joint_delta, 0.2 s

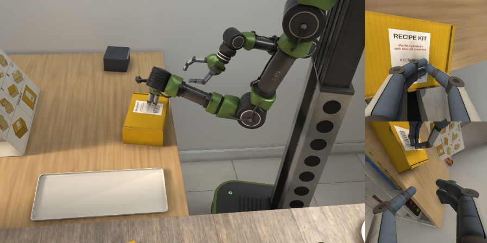R joints -25 -29 136 5 -79 29, 419 -93 163, 89 13 -44, 46 -28 84, 40, tips 0 -29 145, 12 28 147, -12 28 147. L joints -7 8 98 53 -85 99, 553 36 103, 20 -27 -94, -1 -96 27, 0, tips 0 6 145, 12 -6 147, -12 -6 147. Torso joints 721. Base. Camera 325 1341 1096, 6 -77 -64, -99 -12 5

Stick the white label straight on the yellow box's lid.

R501500500500500499501t500500500i500500500m500500500 L501498486502509486500t500493496i500506497m500506497 B500500500
